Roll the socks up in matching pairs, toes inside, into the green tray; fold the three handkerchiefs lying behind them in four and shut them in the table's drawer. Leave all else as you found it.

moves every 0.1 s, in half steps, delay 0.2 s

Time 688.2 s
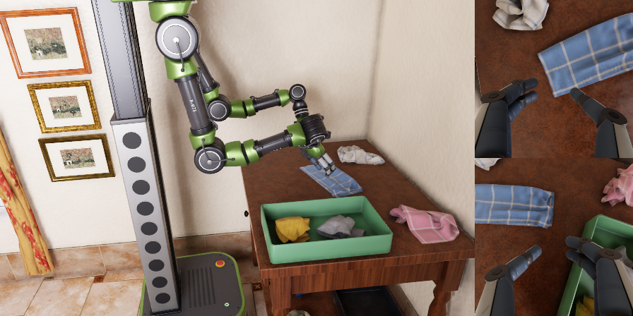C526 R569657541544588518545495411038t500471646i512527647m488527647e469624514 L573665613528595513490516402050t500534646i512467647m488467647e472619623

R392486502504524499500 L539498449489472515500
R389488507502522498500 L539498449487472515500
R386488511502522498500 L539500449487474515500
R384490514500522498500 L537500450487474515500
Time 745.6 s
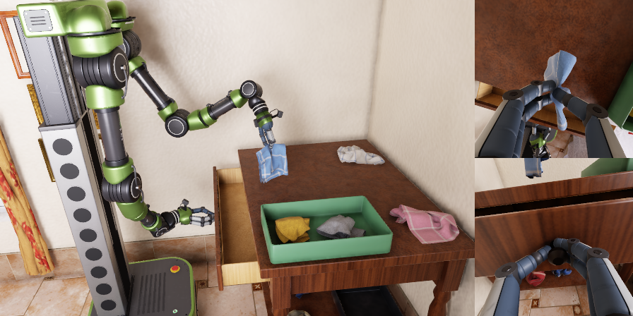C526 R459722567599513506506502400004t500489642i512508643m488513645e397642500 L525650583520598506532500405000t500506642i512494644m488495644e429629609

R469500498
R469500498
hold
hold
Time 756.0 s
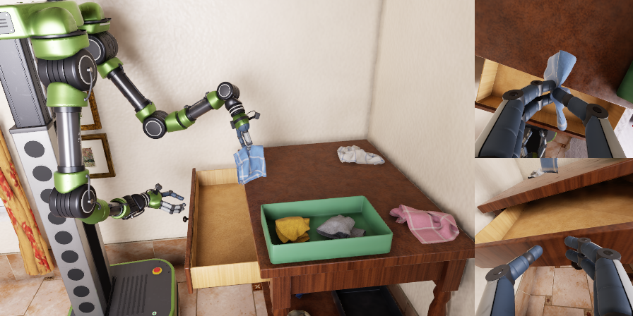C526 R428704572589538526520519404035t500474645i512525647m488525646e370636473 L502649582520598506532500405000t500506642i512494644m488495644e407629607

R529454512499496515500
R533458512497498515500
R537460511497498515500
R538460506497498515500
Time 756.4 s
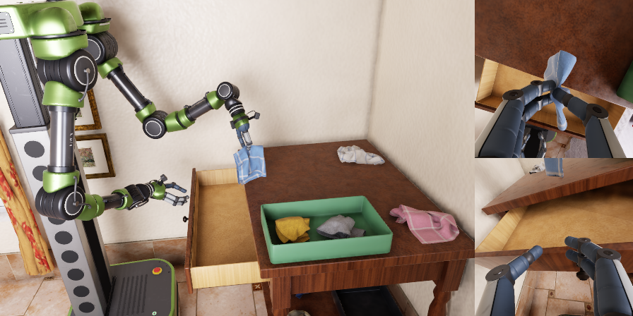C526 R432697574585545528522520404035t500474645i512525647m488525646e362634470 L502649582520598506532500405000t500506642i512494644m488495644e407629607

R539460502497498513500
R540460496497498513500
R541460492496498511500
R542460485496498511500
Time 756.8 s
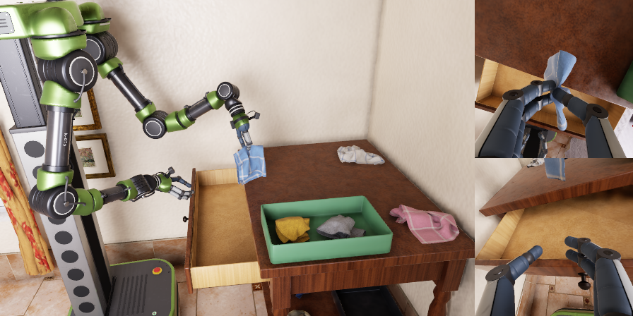C526 R438691574581552528521520404035t500474645i512525647m488525646e356634472 L502649582520598506532500405000t500506642i512494644m488495644e407629607

R543460481496500511500
R544458475496500511500
R543458469496500511500
R541460463494500509500
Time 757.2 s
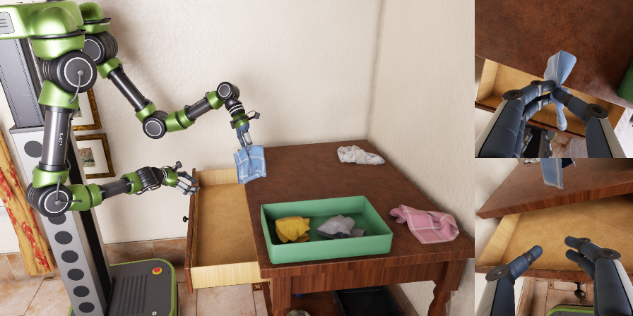C526 R445685572577557528520519404035t500474645i512525647m488525646e350634477 L502649582520598506532500405000t500506642i512494644m488495644e407629607

R540462457494500509500
R539462451494500509500
R538464447494500509500
R537464443492500510500
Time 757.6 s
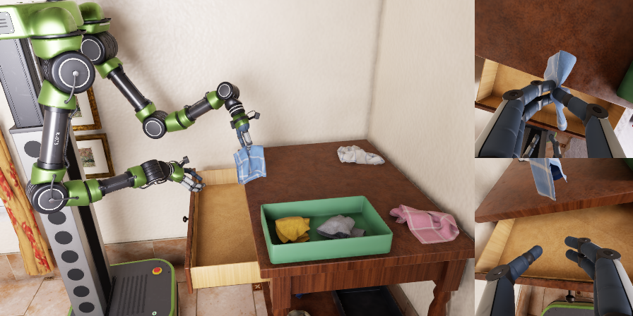C526 R452679567574562526520518404035t500474645i512525647m488525646e346635483 L502649582520598506532500405000t500506642i512494644m488495644e407629607

R536466437491502508500
R533466432491502508500
R532466428491502508500
R529468423491502508500
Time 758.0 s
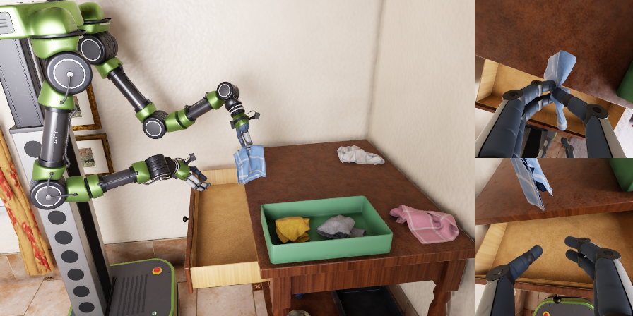C526 R458674558570567524519515403035t500474645i512525647m488525646e343635490 L502649582520598506532500405000t500506642i512494644m488495644e407629607

R526470419489502508500
R523472414490504510500
R520474410490504510500
R518474407490504510500
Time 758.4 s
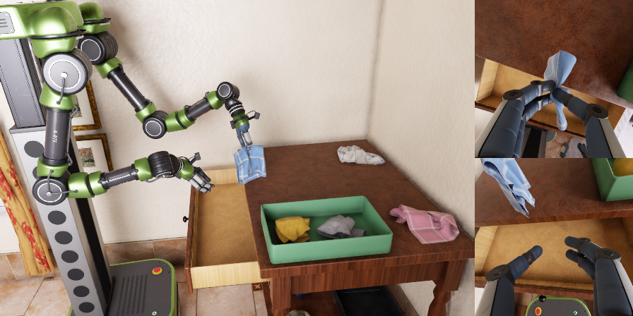C526 R462669546568571520517511402035t500474645i512525647m488525646e343636498 L502649582520598506532500405000t500506642i512494644m488495644e407629607

R512476401490504510500
R510476398489504508500
R505476393489504508500
R500478392490504510500
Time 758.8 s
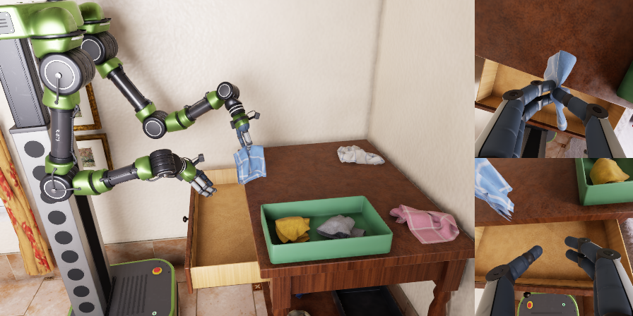C526 R465666531564575516515508401035t500474645i512525647m488525646e346638506 L502649582520598506532500405000t500506642i512494644m488495644e407629607

R496480391490504510500
R493482397490504510500
R491484408491504508500
R488488423493504507500
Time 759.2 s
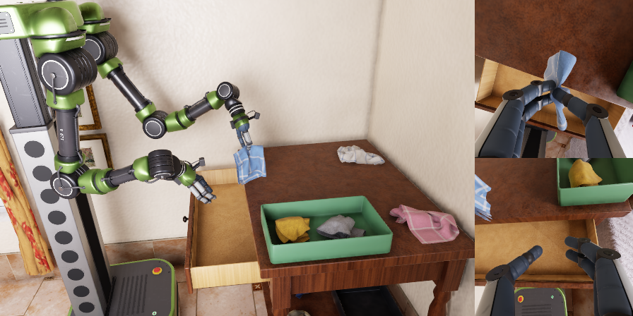C526 R465662514560579511513503401035t500474645i512525647m488525646e352639511 L502649582520598506532500405000t500506642i512494644m488495644e407629607

R489490439493502506500
R492494461495502505500
R496496478
hold
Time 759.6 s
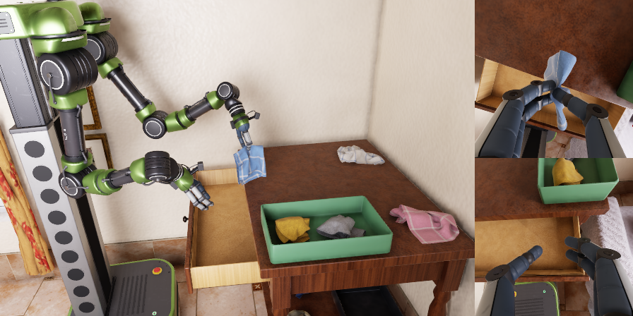C526 R464661502558581507512500401035t500474645i512525647m488525646e358640513 L502649582520598506532500405000t500506642i512494644m488495644e407629607

hold
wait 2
L487498497498502500500
L474498493494506499500
L459500488492508500500
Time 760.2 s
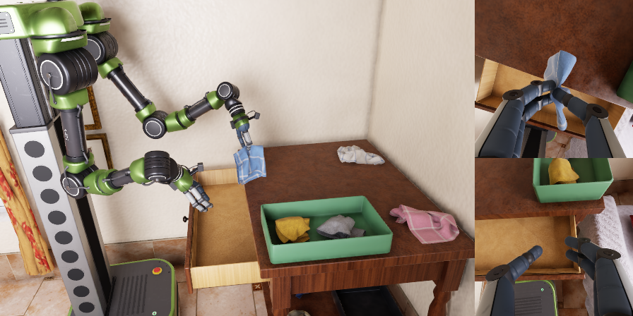C526 R464661500557582506511499401035t500474645i512525647m488525646e359641513 L502649582520598506532500405000t500506642i512494644m488495644e407629607

L448502484488512500500
R496498501 L436504478486514501500
L428506476482518500500
L423510473480520500500
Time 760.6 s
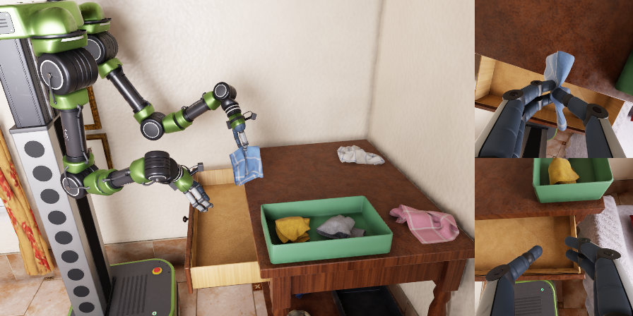C526 R464661500557582506511499401035t500474645i512525647m488525646e359641513 L497650580520598502529496404000t500506642i512494644m488495644e403631608

L425512473480520500500
L429516474480520500500
L436518474478520501500
L442522475478522502500
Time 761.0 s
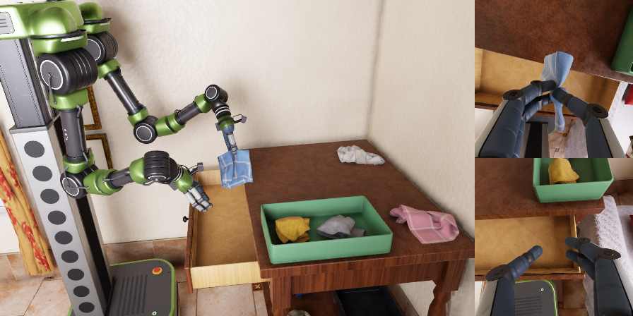C526 R464661500557582506511499401035t500474645i512525647m488525646e359641513 L486651576520598491519487403000t500506642i512494644m488495644e394635610

L450522477478522502500
L459526478478520501500
L467526478476516501500
L471532477474512501500
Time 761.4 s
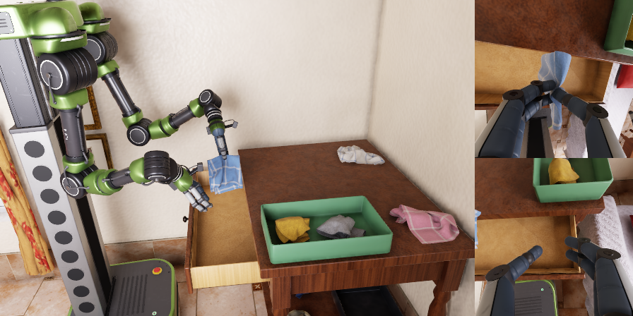C526 R464661500557582506511499401035t500474645i512525647m488525646e359641513 L477654571517596478508476403000t500506642i512494644m488495644e387638611

L475536479472508502500
L479546478472506502500
L481552479470504502500
L486556480469502500500
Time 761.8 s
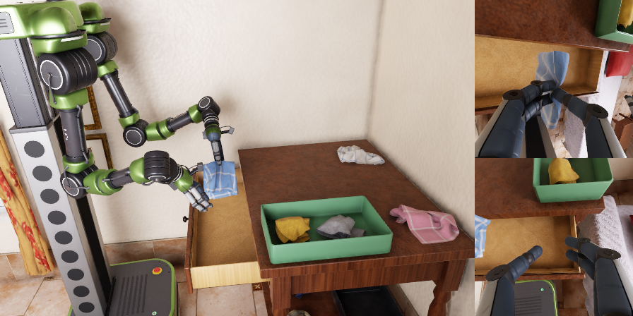C526 R464661500557582506511499401035t500474645i512525647m488525646e359641513 L472659567514592464501463407000t500506642i512494644m488495644e382639613

L489560484469502500500
L493562487471502500500
L494566491476502501500
L497568495480502500500
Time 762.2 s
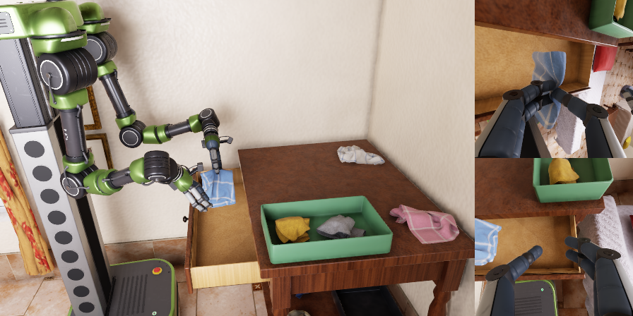C526 R464661500557582506511499401035t500474645i512525647m488525646e359641513 L470667564513585449500449414000t500506642i512494644m488495644e378640614

L497568496482502502500
L498564498486502501500
L498560498488502500500
L498550500490500500500
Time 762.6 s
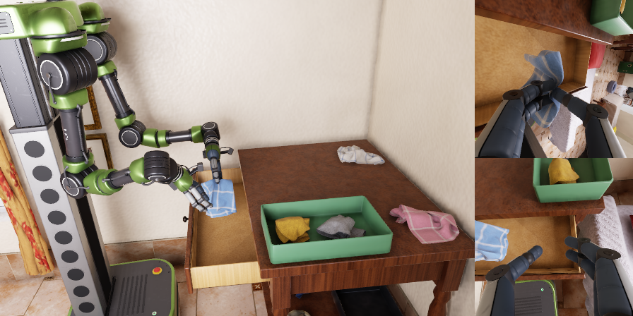C526 R464661500557582506511499401035t500474645i512525647m488525646e359641513 L470678562512578439499439421000t500506641i512494645m488495644e377641614

L498540500
L498526500496500501500
hold
hold
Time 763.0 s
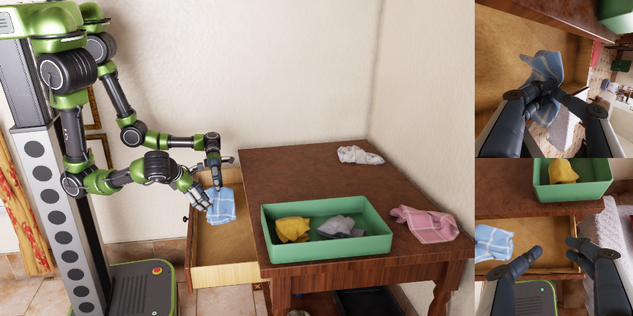C526 R464661500557582506511499401035t500474645i512525647m488525646e359641513 L470686562511575434499434425000t500505641i512494645m488495644e379640615

hold
hold
hold
hold
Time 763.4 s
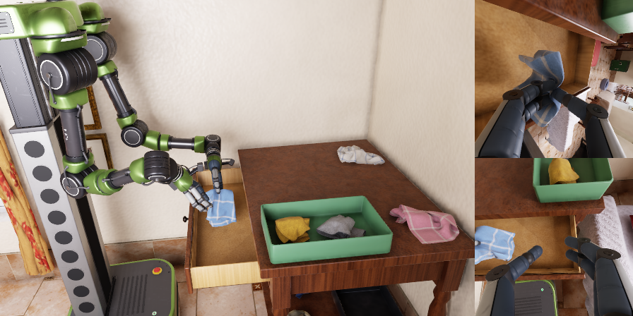C526 R464661500557582506511499401035t500474645i512525647m488525646e359641513 L470688562511574434499434425000t500505641i512494645m488495644e379640615

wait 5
R498508500e500510500 L498508500e502508500
R498522500e500524500 L498522500e502524500
R498538500e500540500 L498538500e502538500
R498542500e502544500 L500542500e502544500
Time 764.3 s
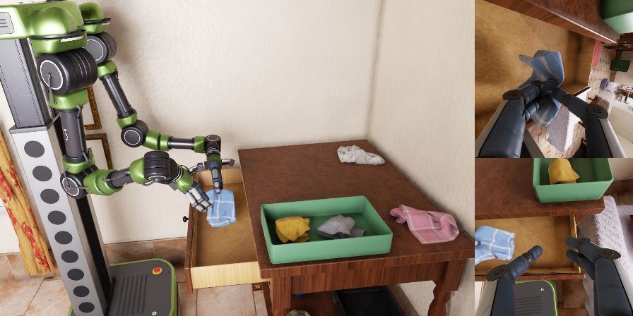C526 R464661500557582506511499401035t500474645i512525647m488525646e359641513 L470689562511574434499434425000t500505641i512494645m488495644e379640615

R498532500e502536500 L500532500e502536500
hold
hold
hold
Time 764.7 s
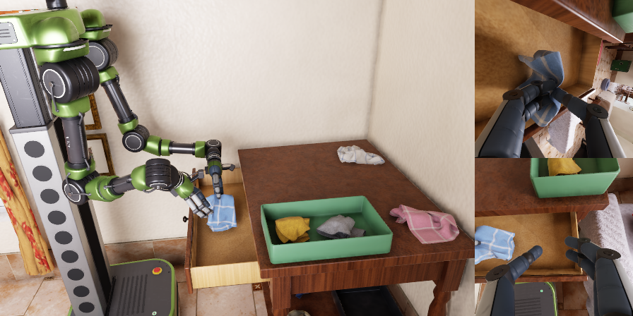C526 R464667500557582506511499401035t500474645i512525647m488525646e359647513 L470695562511574434499434425000t500505641i512494645m488495644e379646615

hold
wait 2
L497502505
L496506511
L496512519
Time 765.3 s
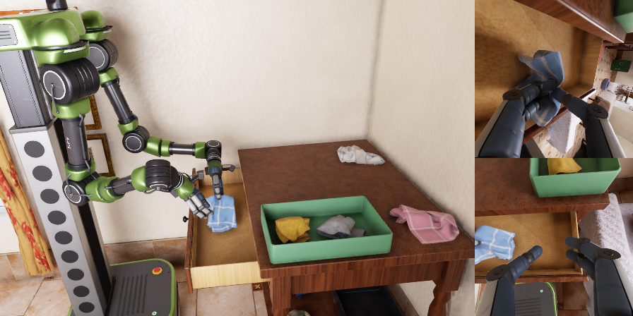C526 R464667500557582506511499401035t500474645i512525647m488525646e359648513 L470695562511574434499434425000t500505641i512494645m488495644e379647615

L497516525
L496520531
L497524535498500500500
L495526538
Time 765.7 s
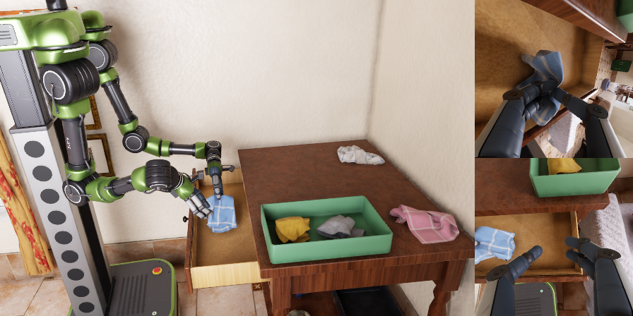C526 R464667500557582506511499401035t500474645i512525647m488525646e359648513 L469697564511574434499434425000t500505641i512494645m488495644e379647615

L496530540
L495530538
L495532538
L495532536500500502500
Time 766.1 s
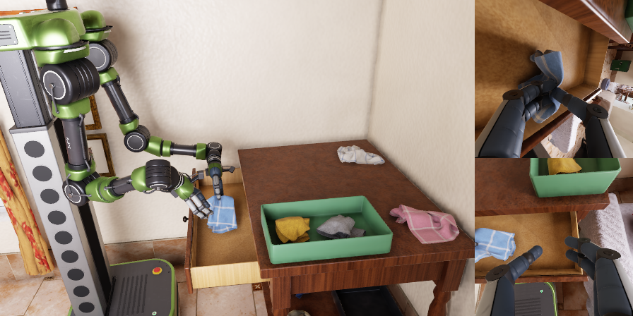C526 R464668500557582506511499401035t500474645i512525647m488525646e359648513 L469701570511574433499433426000t500505641i512494645m488495644e381647616

L497534537
L497534535
L497536535501500504500
L495536536
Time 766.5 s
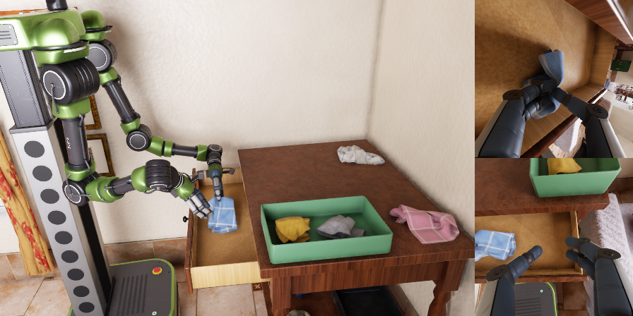C526 R464667500557582506511499401035t500474645i512525647m488525646e359648513 L469706575510574433500433426000t500505641i512494645m488495644e382646618

L497536535
L497534535501500504500
L497534535
L497532535503500504500
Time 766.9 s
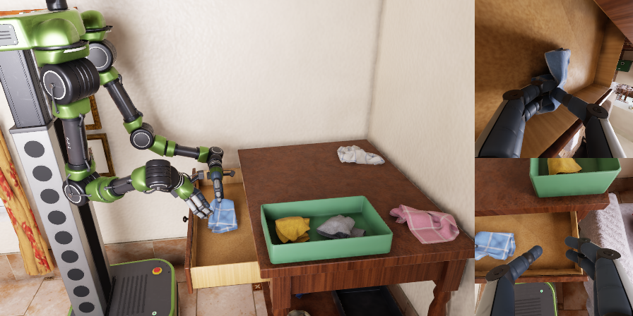C526 R464667500557582506511499401035t500474645i512525647m488525646e359648513 L468711581509574433501433426000t500505641i512494645m488495644e386645619

L495532538503500505500
L495532536
L497532535503500505500
L497530533503500505500
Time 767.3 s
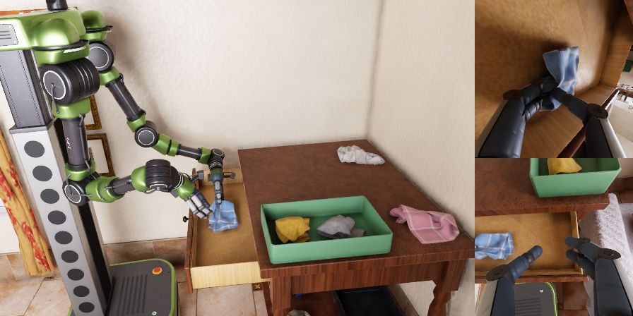C526 R464667500557582506511499401035t500474645i512525647m488525646e359648513 L468717586507574434502433426000t500505641i512494645m488495644e390644622

L498526529
L497520525503500504500
L498516519
L497510513
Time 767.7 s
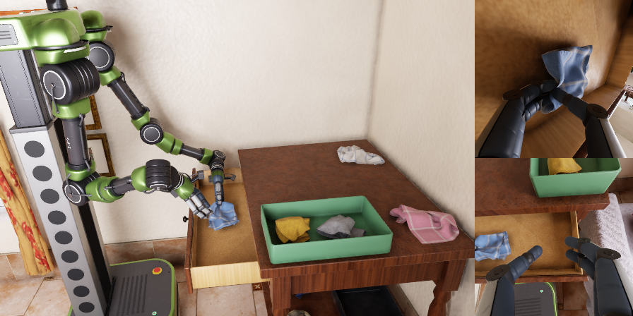C526 R464667500557582506511499401035t500474645i512525647m488525646e359648513 L468722592505575435504434425000t500505641i512494645m488495644e395642624

hold
hold
hold
hold
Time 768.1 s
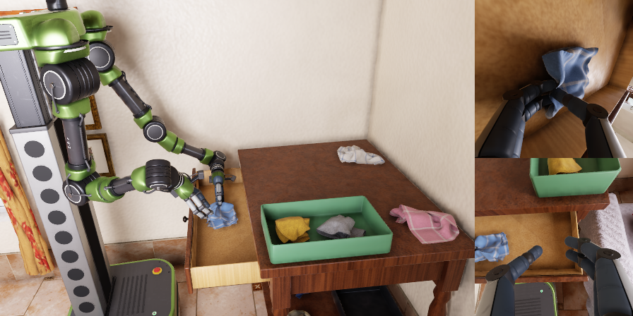C526 R464667500557582506511499401035t500474645i512525647m488525646e359648513 L467724594505576435505435424000t500505641i512494645m488495644e398640626

hold
L500502500
L498504500
L498506502
L499508504
hold
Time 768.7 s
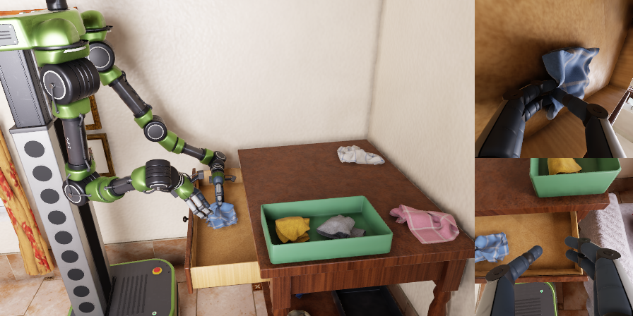C526 R464667500557582506511499401035t500474645i512525647m488525646e359648513 L467725594505576435505435424000t500505641i512494645m488495644e399640626

hold
hold
L498498500
hold
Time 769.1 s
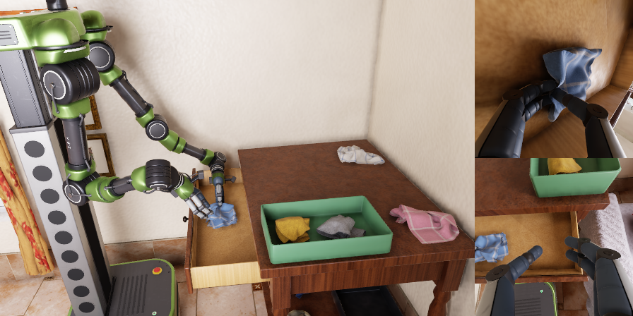C526 R464667500557582506511499401035t500474645i512525647m488525646e359648513 L468726595505576435505435424000t500505641i512494645m488495644e400639627

hold
L498496498t500478487i500519490
L499494494t500485492i500513493m500511494
Lt500499500i500500499m500499500
L499494494t500510504i500492502m500491503
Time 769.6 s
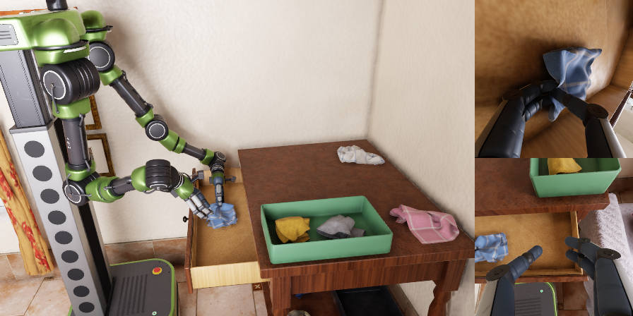C526 R464667500557582506511499401035t500474645i512525647m488525646e359648513 L468725595505576435505435424000t500505642i512494645m488495644e400639627

L499494494t500515504i500487502m500486503
Lt500513504i500490502m500489502
L499494494t500510501i500490501m500490501
Lt500504500i500496500m500496500
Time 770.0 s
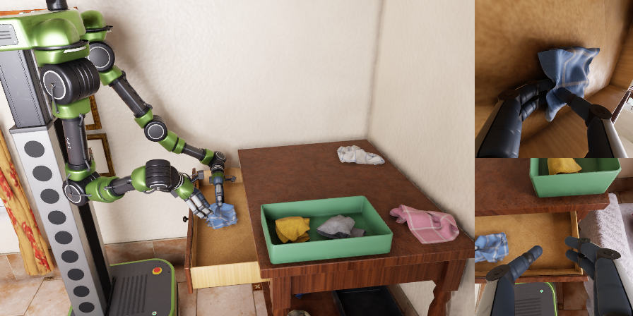C526 R464667500557582506511499401035t500474645i512525647m488525646e359648513 L468725594505576435505435424013t500516645i512486646m488486647e399640626

L498494502t500504500i500496500m500496500
L498494509t500502500
L497494517
L496492521
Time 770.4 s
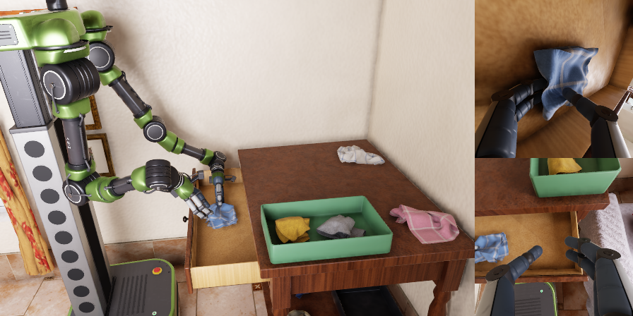C526 R464667500557582506511499401035t500474645i512525647m488525646e359648513 L468724594505576435505435424026t500522646i512479647m488479647e398640626

L497486527
L497482527502500502500t500501500i500499500m500499500
L497476527506500501500
L497470523514500499500i500499500
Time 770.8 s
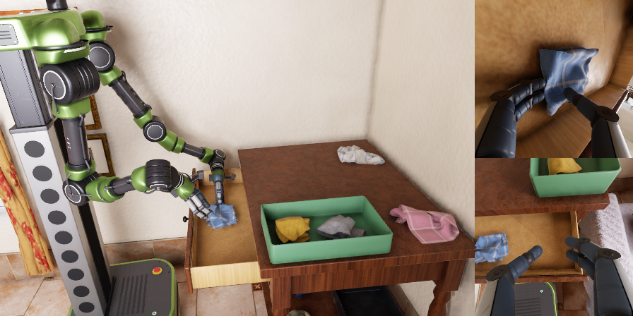C526 R464667500557582506511499401035t500474645i512525647m488525646e359648513 L467723597505576435505435424028t500523646i512478647m488478647e398640627

L496462521522500498500
L495454517528500496500
L497446515532500496500
L496442511532500496500
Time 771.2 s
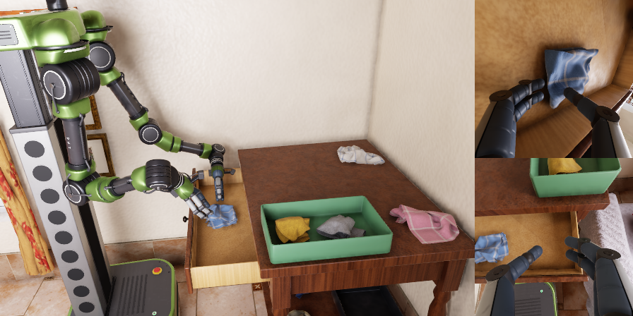C526 R464667500557582506511499401035t500474645i512525647m488525646e359648513 L467719601505581441504441419030t500524646i512477647m488477647e392643626

L497444505532498496500
L498446500530498496500
L499450494528498496500
L500452488525498495500
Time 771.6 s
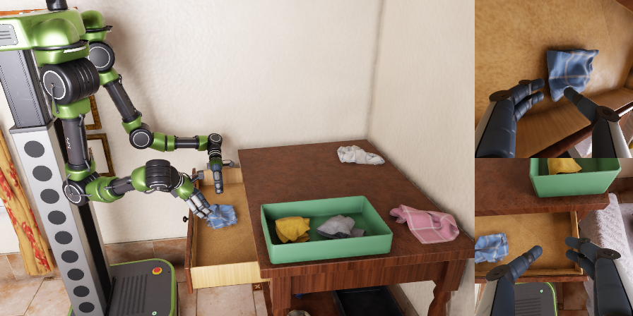C526 R464667500557582506511499401035t500474645i512525647m488525646e359648513 L467710603507589456503456410030t500524646i512477647m488477647e383646622

L500454480525498495500
L501454473524496495500
L501454467524496495500
L500456461524498495500
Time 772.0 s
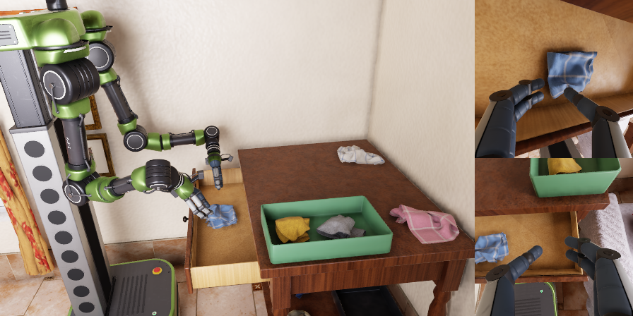C526 R464668500557582506511499401035t500474645i512525647m488525646e359648513 L467703601510595469504469405030t500524646i512477647m488477647e377648619

L503456454523498493500
L502458449523498493500
L503458444523496493500
L502460440524496495500
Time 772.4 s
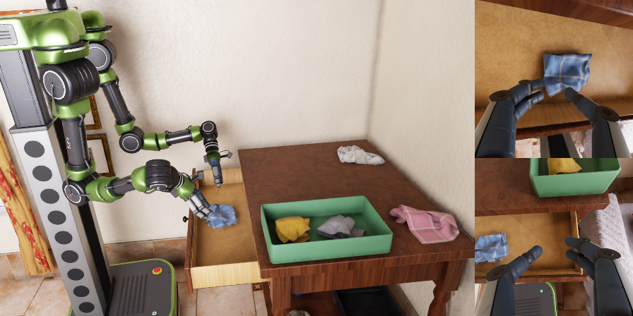C526 R464668500557582506511499401035t500474645i512525647m488525646e359648513 L468697596512598482504481402030t500524646i512477647m488477647e374648617

L504464442522498496500
L503468444520498496500
L503474453516498497500
L502480461512498498500
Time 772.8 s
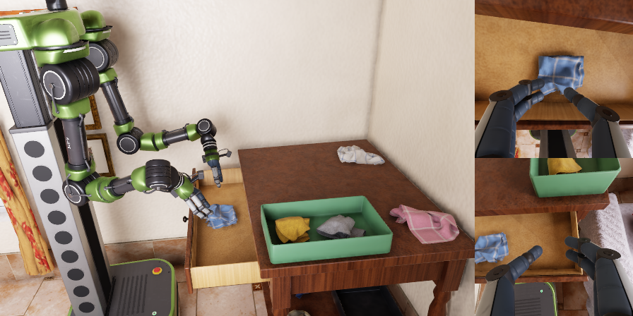C526 R464667500557582506511499401035t500474645i512525647m488525646e359648513 L468691587515599495506494400030t500524646i512477647m488477647e373648614

L501488473
L499492486
hold
hold
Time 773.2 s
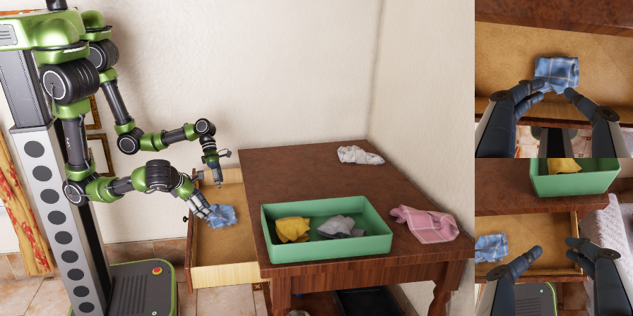C526 R464668500557582506511499401035t500474645i512525647m488525646e359648513 L469688581516599501507500400030t500524646i512477647m488477647e375648613

hold
R505496505501498496500 L501492504502504498500
R514492507502494491500 L501484506505506495500
R523486514503490485500 L504474511507512493500
R532482516503488483500 L507466513509514492500
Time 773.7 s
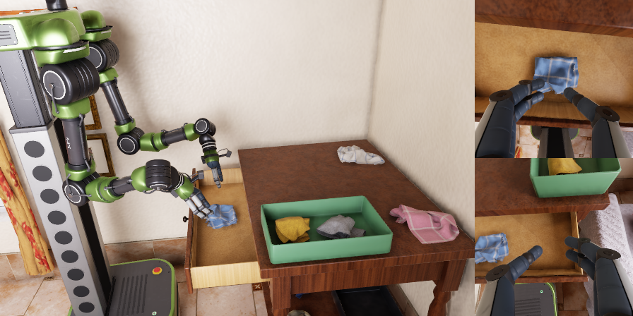C526 R464667500557582506511500401035t500474645i512525647m488525646e359648513 L469687581517599501506501400030t500524646i512477647m488477647e375648612

R539476521504486479500 L510458518510518490500
R546472525505486474500 L513452522512520489500
R549468529506484470500 L515450525516524487500
R551466530508484468500 L518452527516524487500t500503500i500497500m500497500
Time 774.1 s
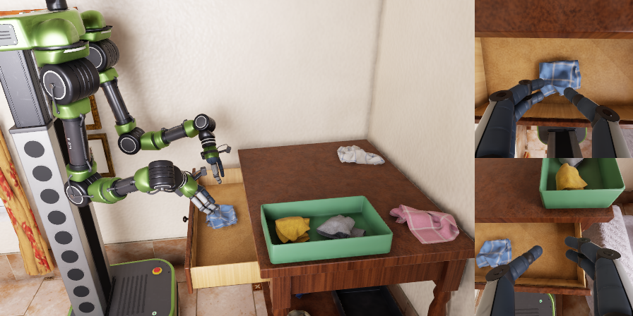C526 R469665503564576512518500402035t500474645i512525647m488525646e361648512 L471682583522598505498505400030t500524646i512477647m488477647e376648612

R551462530508484468500 L520456529516526487500
R549460531508484468500 L524464530516526487500
R549458529508484468500 L527470531518526486500
R547456529508484468500 L529476533518526486500
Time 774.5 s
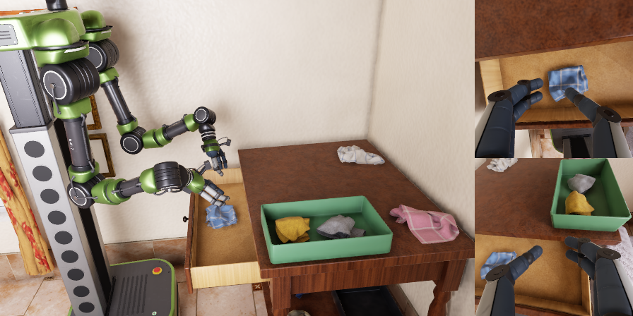C526 R478659508574564520526500403035t500474645i512525647m488525646e364649510 L474675588529595509486514402034t500526646i512475647m488475647e379647612

R544454528508486468500 L530480537518526486500
R543452528508486468500 L532482538516526487500
R541452528508488468500 L537482539516526487500
R541452528508488468500 L539484539516526487500
